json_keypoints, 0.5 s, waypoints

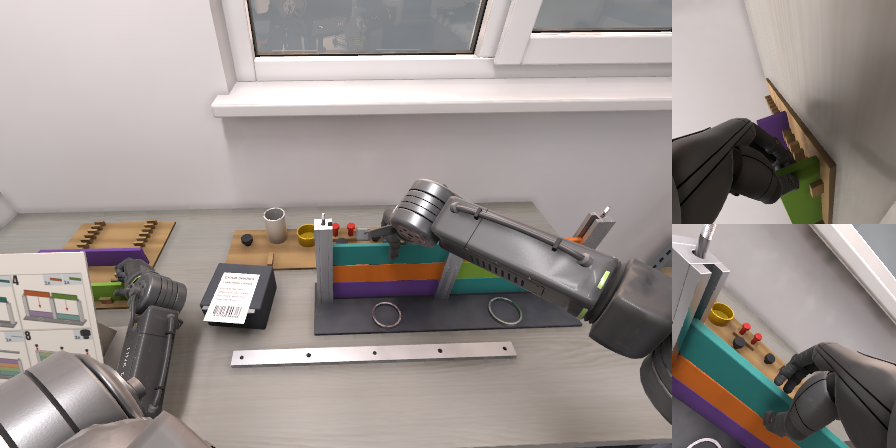R 546 189 163, 5 2 -100, 84 54 6, 28, tips 13 19 104, 20 59 105, 5 60 105, -8 34 55, -18 32 50. L 244 660 43, -49 73 -48, -83 -56 0, 2, tips 12 -31 104, 20 -46 106, 5 -47 105, -8 -34 52, -17 -34 47. Base. Head 32 41. Camera 124 47 604, 63 40 -66, 53 -85 0
{"right": {"points": [539.7, 186.9, 283.0, 526.1, 176.2, 161.8, 566.4, 202.3, 164.6], "thumb": [12.5, 18.8, 104.0], "index": [20.1, 59.4, 105.5], "middle": [4.9, 59.7, 105.1], "ring": [-8.3, 33.9, 55.3], "little": [-18.3, 32.3, 50.0]}, "left": {"points": [302.7, 572.8, 101.1, 234.3, 653.5, 43.3, 252.9, 666.2, 43.4], "thumb": [12.3, -31.2, 104.2], "index": [19.9, -46.0, 105.8], "middle": [5.4, -46.7, 104.8], "ring": [-8.3, -34.0, 52.3], "little": [-17.4, -33.6, 47.0]}, "base": [0.0, 0.0, 0.000], "head": [0.560, 0.723]}

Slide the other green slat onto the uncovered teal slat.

{"right": {"points": [539.8, 187.1, 304.3, 526.1, 176.3, 183.1, 566.7, 202.6, 185.9], "thumb": [12.6, 18.7, 104.0], "index": [20.0, 59.2, 105.4], "middle": [4.9, 59.7, 105.0], "ring": [-8.4, 34.3, 54.8], "little": [-17.9, 32.4, 49.4]}, "left": {"points": [304.4, 570.2, 112.7, 236.2, 652.7, 57.7, 252.7, 664.0, 57.7], "thumb": [18.8, -70.4, 78.5], "index": [14.7, -23.4, 93.9], "middle": [3.4, -27.7, 92.9], "ring": [-8.2, -33.9, 49.1], "little": [-17.7, -33.4, 44.0]}, "base": [0.0, -0.1, 0.000]}
